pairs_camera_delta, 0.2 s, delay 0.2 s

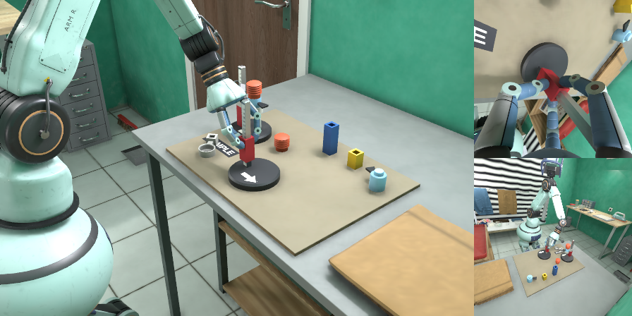R 18 -40 1123, 42 90 9, 44 -11 -89, 21, tips 0 -16 144, 19 9 145, -17 9 145. Base. Camera 639, -3 -86 -52

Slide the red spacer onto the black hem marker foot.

position x=+1 y=+19 z=+11 rotation rx=+0.1 ry=+0.0 rz=+0.0 grip=-15 thumb thumb_x=+0 thumb_y=+13 thumb_z=-7 index index_x=-21 index_y=-11 index_z=-12 middle middle_x=+21 middle_y=-11 middle_z=-13
